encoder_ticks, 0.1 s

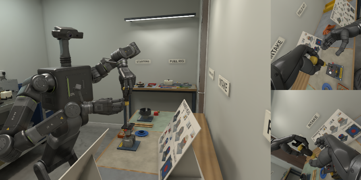R joints 18 44 -28 135 47 -28 96, 382 -35 1180, 3 100 -2, 100 -3 1, 60, tips 15 9 124, 21 85 126, 4 84 125, -12 85 121, -28 87 109. L joints 128 35 -105 119 90 -59 57, 393 38 1206, 0 0 -100, -85 53 1, 24, tips 16 -28 124, 23 -66 125, 6 -69 125, -10 -40 62, -21 -40 55. Torso joints 383. Base. Camera 928 -793 1420, -48 85 -20, 87 49 -3
2256,2550,1729,3585,2583,1727,3145,60,15,9,124,21,85,126,4,84,125,-12,85,121,-28,87,109,3504,2447,850,3407,3074,1375,2692,24,16,-28,124,23,-66,125,6,-69,125,-10,-40,62,-21,-40,55,383,0,0,2048

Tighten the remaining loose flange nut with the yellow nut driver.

2257,2550,1729,3585,2583,1727,3145,61,15,9,124,21,85,126,4,85,125,-12,85,121,-28,87,109,3399,2497,933,3342,3225,1414,2256,10,17,-55,114,22,-53,121,6,-52,118,-10,-40,59,-20,-40,54,382,0,0,2048
